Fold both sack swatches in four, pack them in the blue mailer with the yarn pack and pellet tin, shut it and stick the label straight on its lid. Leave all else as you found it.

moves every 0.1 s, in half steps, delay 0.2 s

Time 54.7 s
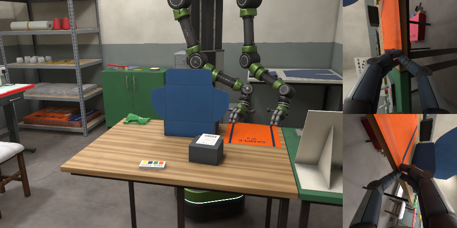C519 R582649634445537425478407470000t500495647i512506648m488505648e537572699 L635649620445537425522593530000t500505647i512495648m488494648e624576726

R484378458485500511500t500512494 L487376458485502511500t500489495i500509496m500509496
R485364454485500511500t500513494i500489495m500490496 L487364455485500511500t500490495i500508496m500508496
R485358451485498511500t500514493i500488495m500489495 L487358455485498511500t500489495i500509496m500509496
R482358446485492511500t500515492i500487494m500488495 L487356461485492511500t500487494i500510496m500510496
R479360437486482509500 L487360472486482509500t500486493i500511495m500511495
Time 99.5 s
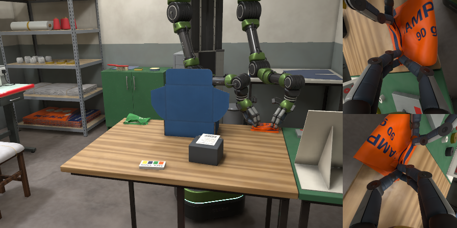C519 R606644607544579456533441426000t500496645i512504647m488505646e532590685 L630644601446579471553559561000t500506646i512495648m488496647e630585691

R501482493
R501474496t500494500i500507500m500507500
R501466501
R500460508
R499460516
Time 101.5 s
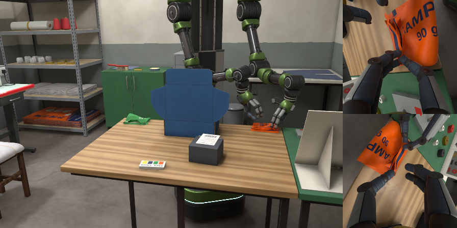C519 R607634608544579456533441426022t500480646i512519647m488519647e532589686 L629644601446579471553559561000t500506646i512495648m488496647e630585690

R509498508494500497500t500490500i500510500m500510500
R518502516494500497500
R525506517
R529514518
R529522516
R523528510
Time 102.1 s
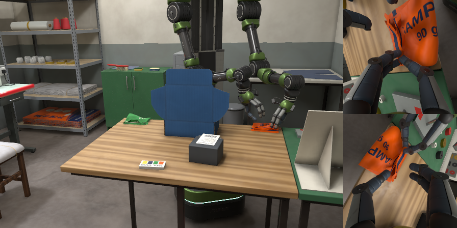C519 R610635611544577454532439428041t500470646i512529647m488529647e533590687 L629644601446579471553559561000t500506646i512495648m488496647e630585690

R516530503
R507528498
R502524491
R498516485
R496508478
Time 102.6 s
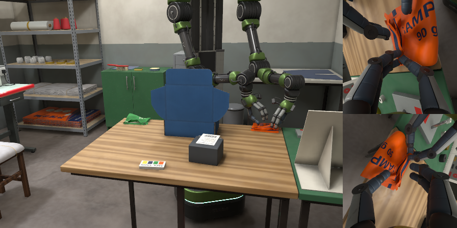C519 R614640611544577454532439428041t500470646i512529647m488529647e534589687 L629644601446579471553559561000t500506646i512495648m488496647e630585690

R493502475
R492500471
R490498469
R490498469
R490498472
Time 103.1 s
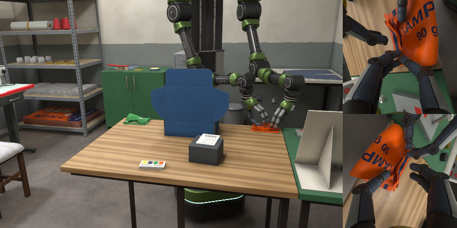C519 R613642606545577454532439428041t500470646i512529647m488529647e535588683 L629644601446579471553559561000t500506646i512495648m488496647e630585690

R489498471
R487498472
R487498472
R489498476
R491496481 Li500509496
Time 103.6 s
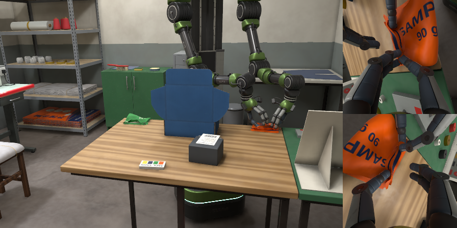C519 R611642600545577454532439428041t500470646i512529647m488529647e536587680 L629644601446579471553559561000t500506646i512495648m488496647e630585690

R492498488 L497496500t500497497i500503497m500501498
R495498493 L496496499t500507499i500493498m500492499
L493494496t500514499i500486498m500486499
L494494495t500515500i500484499m500484500
L493494493i500489500m500489500
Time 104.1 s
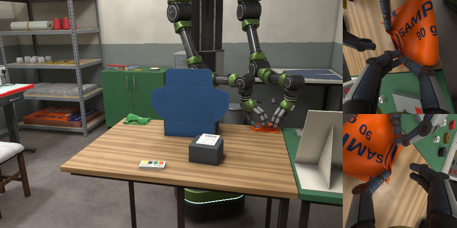C519 R610641597545577454532439428041t500470646i512529647m488529647e537586678 L629644601446579471553559561003t500511645i512491646m488491646e630584690

L494494492t500504500
L491496489m500498500
L491496486
R499498501 L491496483
R499496501 L491494481
